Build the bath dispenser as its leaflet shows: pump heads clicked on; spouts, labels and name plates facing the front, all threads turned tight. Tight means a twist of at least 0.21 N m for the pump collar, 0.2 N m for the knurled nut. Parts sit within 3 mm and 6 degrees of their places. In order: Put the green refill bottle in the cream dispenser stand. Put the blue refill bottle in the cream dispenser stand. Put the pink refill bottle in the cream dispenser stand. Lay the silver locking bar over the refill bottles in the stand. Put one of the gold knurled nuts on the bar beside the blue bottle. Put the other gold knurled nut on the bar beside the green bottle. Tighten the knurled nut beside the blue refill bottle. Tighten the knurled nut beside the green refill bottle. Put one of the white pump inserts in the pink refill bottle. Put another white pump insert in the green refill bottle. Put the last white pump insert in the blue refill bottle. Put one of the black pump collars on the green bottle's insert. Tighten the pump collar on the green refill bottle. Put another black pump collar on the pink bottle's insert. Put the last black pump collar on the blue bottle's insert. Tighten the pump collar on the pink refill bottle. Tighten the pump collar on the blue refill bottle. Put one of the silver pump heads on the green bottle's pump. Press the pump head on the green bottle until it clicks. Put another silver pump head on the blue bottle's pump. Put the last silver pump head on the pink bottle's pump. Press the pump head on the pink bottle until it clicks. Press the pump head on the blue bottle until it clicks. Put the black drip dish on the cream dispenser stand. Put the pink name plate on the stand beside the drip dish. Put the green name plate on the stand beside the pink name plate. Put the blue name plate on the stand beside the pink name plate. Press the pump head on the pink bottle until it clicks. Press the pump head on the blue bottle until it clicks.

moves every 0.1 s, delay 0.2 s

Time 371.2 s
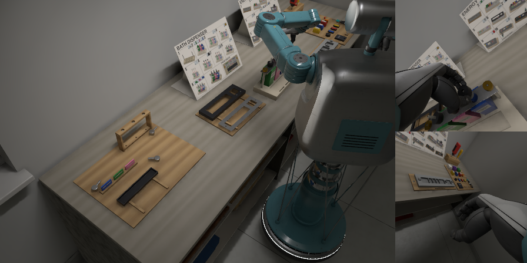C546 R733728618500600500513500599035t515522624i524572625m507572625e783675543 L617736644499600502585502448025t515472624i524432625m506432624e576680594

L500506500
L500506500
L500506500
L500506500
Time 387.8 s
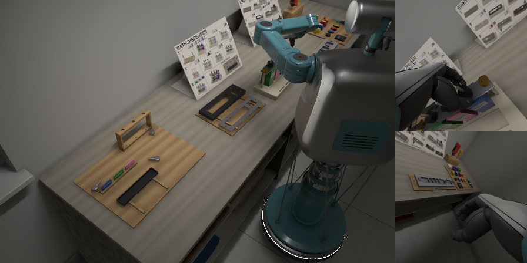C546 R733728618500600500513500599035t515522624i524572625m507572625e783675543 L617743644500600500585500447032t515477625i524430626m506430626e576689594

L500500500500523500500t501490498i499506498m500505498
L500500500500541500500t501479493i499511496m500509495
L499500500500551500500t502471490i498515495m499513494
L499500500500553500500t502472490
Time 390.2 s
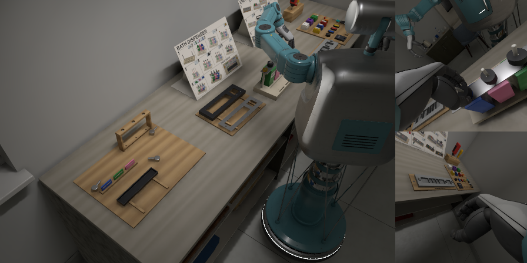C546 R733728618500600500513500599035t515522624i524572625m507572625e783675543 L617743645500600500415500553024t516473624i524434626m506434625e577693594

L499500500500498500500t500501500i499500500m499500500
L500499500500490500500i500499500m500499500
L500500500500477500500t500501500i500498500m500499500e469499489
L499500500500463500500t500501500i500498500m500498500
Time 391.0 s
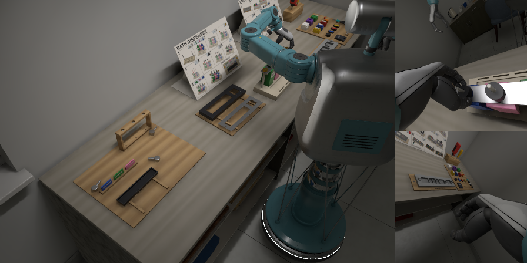C546 R733728618500600500513500599035t515522624i524572625m507572625e783675543 L617743645499600500400499494032t515477624i524430626m506430626e560693587

L501500499500457499500
L501500499500460499500
L501500499500459500500
L500500500500457500500
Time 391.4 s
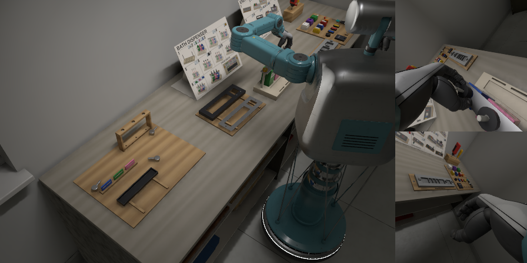C546 R733728618500600500513500599035t515522624i524572625m507572625e783675543 L617743644499600500425499434035t515479624i524428626m506428626e548688579

L501499501501455499500
L501499501501451500500
L501500501500447500500
L501500501500444500500
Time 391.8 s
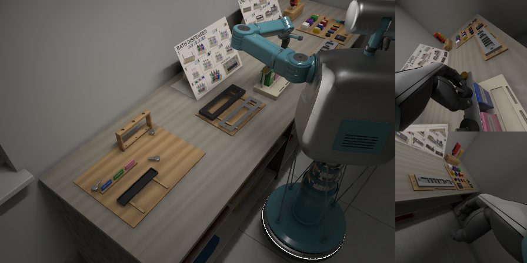C546 R733728618500600500513500599035t515522624i524572625m507572625e783675543 L617743644500600500479500402035t515479624i524429626m506428626e549687580

L500500501500443500500e542501525
L500500501500444501500
L501500500500446501500e547501520
L501500499500464501500
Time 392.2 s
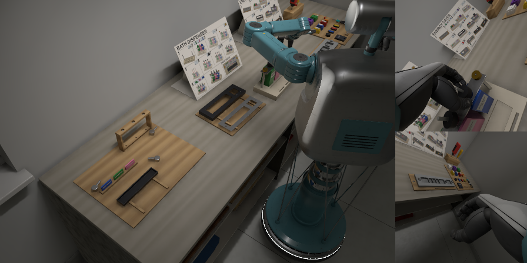C546 R733728618500600500513500599035t515522624i524572625m507572625e783675543 L617743644501600500556500417035t515479624i524429626m506428626e563688589

L500499499500486501500
hold
L500501500
Lt500498500i500504500m500503500
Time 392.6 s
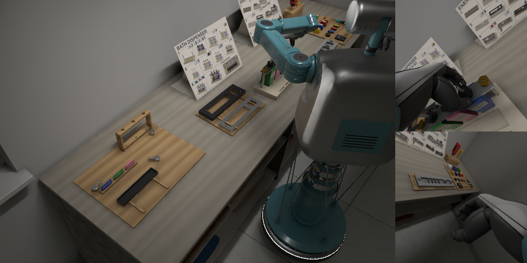C546 R733728618500600500513500599035t515522624i524572625m507572625e783675543 L617743644500600500585501448035t515479624i524429626m506428626e576688594

Lt500495500i500507500m500506500
L500500500500502500500t500495500
L500500500500503500500t500495500i500505499m500506499
L500500500500505499500t500496499i499504499m500503499
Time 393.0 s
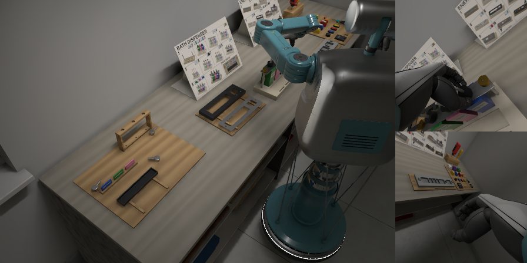C546 R733728618500600500513500599035t515522624i524572625m507572625e783675543 L617743644499600500585501447029t515476624i524433626m506432626e576688594

L500500500499521499500t501485496i498508497m500507497
L500500500499540500500t502475492i498513496m500511495e467492487
L500500500500550500500t502472490i498515495m499513494
L500500499500553500500t502472490i498515495m499514494
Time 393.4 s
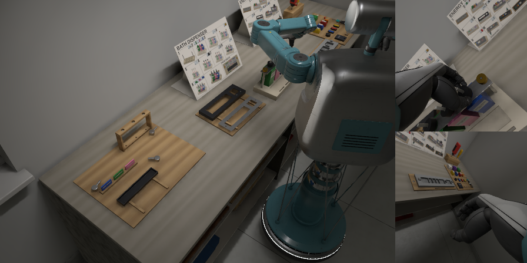C546 R733728618500600500513500599035t515522624i524572625m507572625e783675543 L617743644500600499571500429025t516475624i524435625m506434625e572688593

L500500499500553499500e460498476
L499500500500552499500
L499500500500551499500m500513495
L499500500500549500500e482497485
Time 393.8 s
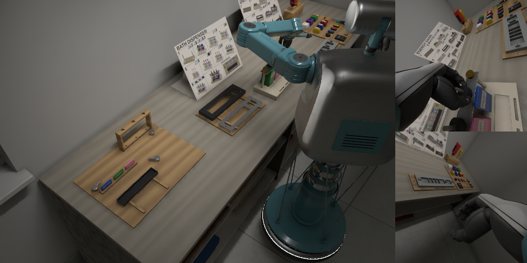C546 R733728618500600500513500599035t515522624i524572625m507572625e783675543 L617743644500600499501499400024t516473624i524435625m505434625e556686585

L499500500500545500500
L499500501500541499500
L499500501500540499500
L500500501500541500500
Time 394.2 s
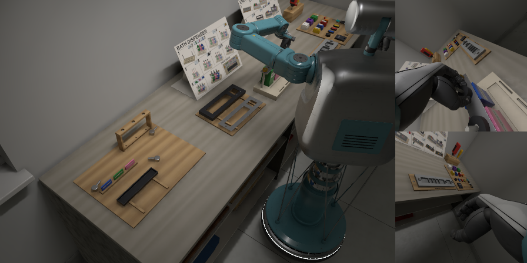C546 R733728618500600500513500599035t515522624i524572625m507572625e783675543 L617743644499600500437499422024t516473624i524435625m505434625e548685579

L500500501500542500500e517519513
L500500501500545500500
L500500500500549500500
L500500500500551500500
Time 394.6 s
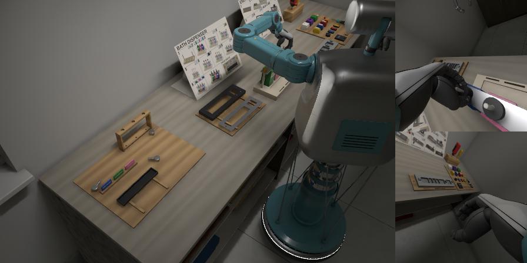C546 R733728618500600500513500599035t515522624i524572625m507572625e783675543 L617743645500600500404500471024t516473624i524435625m505434625e551691581

L500500501500552500500
L500500500500542501500
L501500500500522501500t501474491i497516495
L500500500500507501500
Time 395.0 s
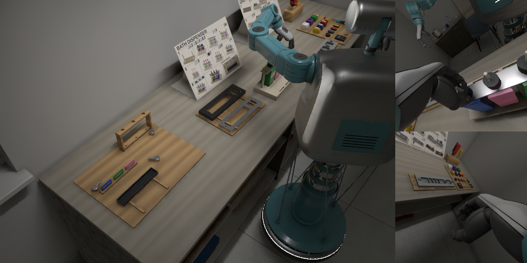C546 R733728618500600500513500599035t515522624i524572625m507572625e783675543 L617743645501600500409501542024t516473624i524434625m505434625e570694592

hold
hold
L500500500500499501500t500485496i499509498m500508498
L500500500500496501500t500499500i500501500m500501500
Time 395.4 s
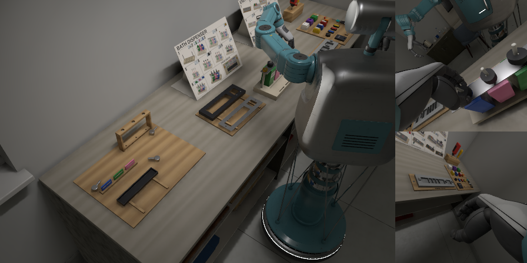C546 R733728618500600500513500599035t515522624i524572625m507572625e783675543 L617743645501600500415501552024t516473624i524434625m505434625e578694594

L500500500500485500500t500501500i500499500m500499500e477499492
L500500500500471500500t500501500i500498500m500498500
L499500500500458500500t500501500i500498500
L499500499500450500500t501502500i500498500m500497500
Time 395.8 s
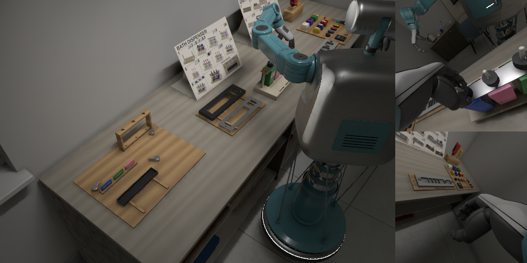C546 R733728618500600500513500599035t515522624i524572625m507572625e783675543 L617743645500600500408500538027t515475624i524433626m505433626e573693593

L500500498500449500500t501504499i499497499m500497499e457493473
L500500499500451499500t500503499
L500500500501454499500t500502500m500499500
L501500499500457499500i500499500
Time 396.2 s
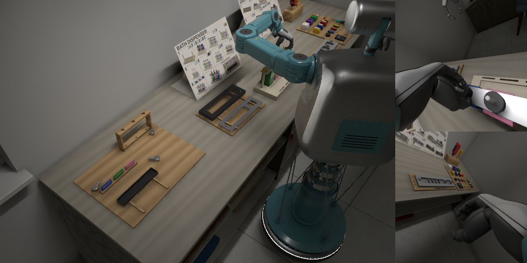C546 R733728618500600500513500599035t515522624i524572625m507572625e783675543 L617743644499600500405498469033t516478624i524430625m505429625e554693583

L501500499500459499500
L501500500500458500500t500499500m501500500
L501500500500456500500
L501499501501452500500
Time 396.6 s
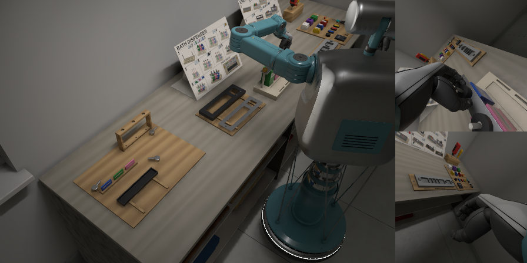C546 R733728618500600500513500599035t515522624i524572625m507572625e783675543 L617744644499600499441499419036t516479624i523428625m505429625e547688578

L500499501501448500500
L500499501501445500500
L501500501500444500500e540501525
L501501501500444500500
